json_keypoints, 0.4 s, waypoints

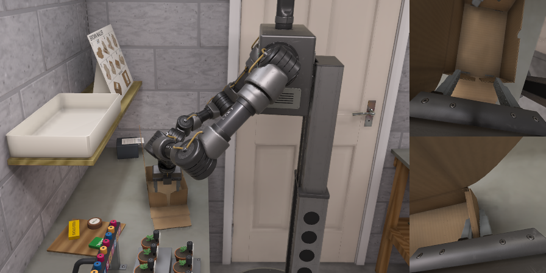R 566 -106 26, 44 15 -89, 32 -95 0, 9. L 463 107 88, 11 -36 -92, -97 -25 -2, 76. Camera 140 1475 871, 11 -92 -37, -99 -13 1
{"right": {"points": [513.0, -123.3, 131.8, 561.3, -91.8, 25.6, 570.6, -119.5, 25.6]}, "left": {"points": [449.7, 150.4, 198.6, 416.5, 94.9, 86.8, 509.3, 118.5, 88.5]}}

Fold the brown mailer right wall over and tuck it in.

{"right": {"points": [515.3, -126.3, 111.5, 563.7, -99.0, 4.7, 570.1, -118.0, 4.6]}, "left": {"points": [452.6, 149.0, 189.9, 416.9, 93.9, 78.5, 510.1, 117.5, 78.5]}}
